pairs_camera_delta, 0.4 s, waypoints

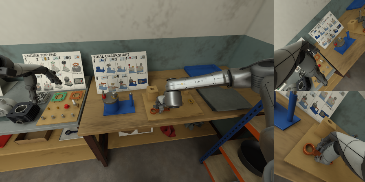R 150 125 771, 0 75 67, -11 -66 74, 18, tips 16 33 135, 26 67 135, 7 66 136, -11 43 71. L -360 -1 466, 0 74 67, -15 66 -74, 104, tips 9 10 133, 25 -112 135, 6 -113 135, -11 -113 131. Base. Camera 634, 0 -75 -66

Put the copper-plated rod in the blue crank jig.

R: position x=+0 y=+1 z=+0 grip=-17 thumb thumb_x=+1 thumb_y=+17 thumb_z=-6 index index_x=-2 index_y=-11 index_z=-2 middle middle_x=-1 middle_y=-8 middle_z=-4 ring ring_x=+0 ring_y=+0 ring_z=-3 | L: position x=+0 y=+0 z=+0 | base forward=+0 left=+0 turn_left=+0.0
